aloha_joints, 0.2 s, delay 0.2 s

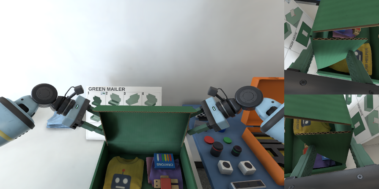R joints 82 48 -58 88 111 -67 -64, 558 -179 1035, 11 76 -63, 99 -2 15, 61. L joints 82 43 -56 84 108 -71 -64, 566 161 1034, 8 -76 -64, -99 2 -15, 59. Torso joints 469. Base. Head 0 31. Camera 162 0 1411, 85 0 -52, 0 -100 0
[1.433, 0.752, -0.973, 1.471, 1.889, -1.234, -1.124, 0.54, 1.437, 0.833, -1.011, 1.531, 1.931, -1.176, -1.113, 0.55, 0.469, 0.000, 0.000, 0.000, 0.001, 0.549]

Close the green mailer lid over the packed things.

[1.333, 0.856, -0.946, 1.680, 1.820, -1.085, -1.140, 0.51, 1.340, 0.938, -0.986, 1.737, 1.855, -1.014, -1.132, 0.52, 0.469, 0.000, 0.000, 0.000, 0.001, 0.551]
